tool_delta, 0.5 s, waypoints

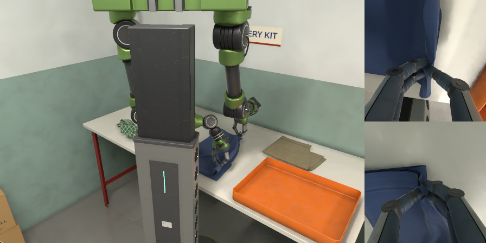R 349 857 1586, 0 100 0, 77 0 -64, 0, tips 0 -8 145, 12 3 147, -12 4 147. L 182 842 1244, 0 100 0, 82 0 -57, 0, tips 0 7 145, 12 -4 147, -12 -5 147. Base. Camera 1704, -1 43 90, 100 2 0

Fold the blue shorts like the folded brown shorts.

R500497493500500500500t500528483i500477487m500477487 L500495487500500500500t500473483i500523486m500523487 B500500500
